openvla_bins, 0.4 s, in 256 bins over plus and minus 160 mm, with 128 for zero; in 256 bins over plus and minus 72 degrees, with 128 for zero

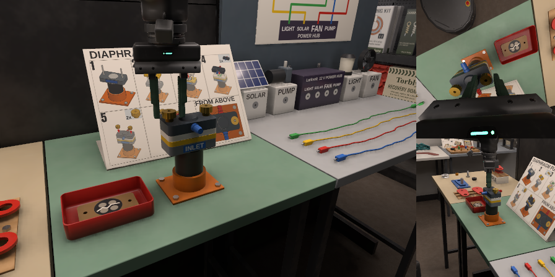R -73 -52 525, -2 92 40, -98 7 -19, 36. Camera 340, 1 -92 -40

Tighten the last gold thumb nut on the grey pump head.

128 128 128 129 78 106 83
